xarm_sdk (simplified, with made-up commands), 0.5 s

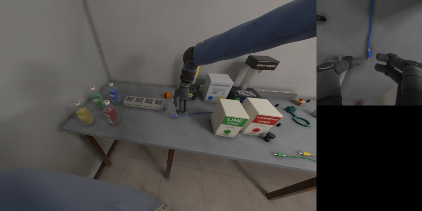R 642 254 80, -9 8 -99, -67 -74 0, 30, tips 0 -27 159, 15 25 160, -15 25 160. Base. Head 35 40. Camera 126 48 568, 62 44 -65, 58 -81 0
arm.set_servo_cartesian([641.6, 254.0, 80.0, -180.0, 6.9, -42.0])
arm.set_gripper_position(166)
arm.move_thumb(0.0, -26.9, 158.8)
arm.move_index(15.2, 25.4, 160.3)
arm.move_middle(-15.2, 25.2, 160.3)
base.move(0.0, 0.0, 0.0)
head.move(35.5, 40.1)

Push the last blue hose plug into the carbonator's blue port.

arm.set_servo_cartesian([641.2, 256.4, 48.6, -179.9, 7.0, -39.7])
arm.move_thumb(0.0, -27.1, 159.1)
arm.move_index(15.2, 25.1, 160.2)
arm.move_middle(-15.2, 25.7, 160.2)
base.move(0.1, 0.0, 0.0)
